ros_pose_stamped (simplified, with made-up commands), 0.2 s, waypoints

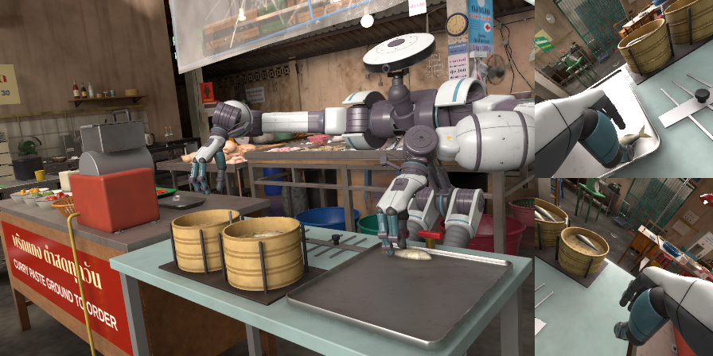R 761 -361 153, 0 0 -100, 100 0 0, 34, tips 21 31 153, 30 85 154, 5 85 154. L 704 250 31, -1 0 -100, -100 -4 1, 20, tips 22 -30 153, 23 -87 155, 9 -54 93. Base. Camera 1598 749 379, -69 -71 -15, -70 71 -11
right_pose: {position: {x: 0.7613, y: -0.3615, z: 0.1531}, orientation: {x: -0.707, y: -0.707, z: 0.002, w: 0.001}}
right_gripper: {position: 0.0335}
right_thumb: {thumb_x: 0.0212, thumb_y: 0.0311, thumb_z: 0.1530}
right_index: {index_x: 0.0299, index_y: 0.0854, index_z: 0.1542}
right_middle: {middle_x: 0.0053, middle_y: 0.0847, middle_z: 0.1539}
left_pose: {position: {x: 0.7044, y: 0.2500, z: 0.0311}, orientation: {x: 0.721, y: -0.692, z: -0.001, w: 0.004}}
left_gripper: {position: 0.0205}
left_thumb: {thumb_x: 0.0216, thumb_y: -0.0295, thumb_z: 0.1531}
left_index: {index_x: 0.0227, index_y: -0.0868, index_z: 0.1549}
left_middle: {middle_x: 0.0089, middle_y: -0.0540, middle_z: 0.0934}
base: {forward: 0.0000, left: 0.0000, turn_left: 0.000}

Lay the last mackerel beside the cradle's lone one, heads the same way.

right_pose: {position: {x: 0.7614, y: -0.3605, z: 0.1529}, orientation: {x: -0.707, y: -0.707, z: 0.002, w: 0.001}}
right_gripper: {position: 0.0330}
right_thumb: {thumb_x: 0.0213, thumb_y: 0.0309, thumb_z: 0.1530}
right_index: {index_x: 0.0299, index_y: 0.0849, index_z: 0.1542}
right_middle: {middle_x: 0.0053, middle_y: 0.0848, middle_z: 0.1539}
left_pose: {position: {x: 0.7047, y: 0.2896, z: 0.0211}, orientation: {x: 0.721, y: -0.692, z: 0.000, w: 0.003}}
left_gripper: {position: 0.0209}
left_thumb: {thumb_x: 0.0224, thumb_y: -0.0301, thumb_z: 0.1531}
left_index: {index_x: 0.0226, index_y: -0.0866, index_z: 0.1549}
left_middle: {middle_x: 0.0089, middle_y: -0.0545, middle_z: 0.0929}
base: {forward: 0.0004, left: 0.0004, turn_left: 0.001}
